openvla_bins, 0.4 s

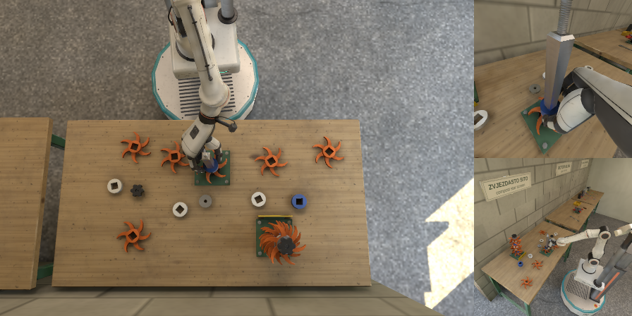R -102 21 1145, 27 53 80, -83 55 -8, 30, tips 23 32 176, 22 102 178, 9 64 89, -15 61 80, -31 59 72. Base. Camera 1214, 0 -17 -98

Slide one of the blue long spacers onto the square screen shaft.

128 129 133 128 128 128 62 126 98 136 125 156 136 128 128 128 128 128 128 128 128 128 128 128 128
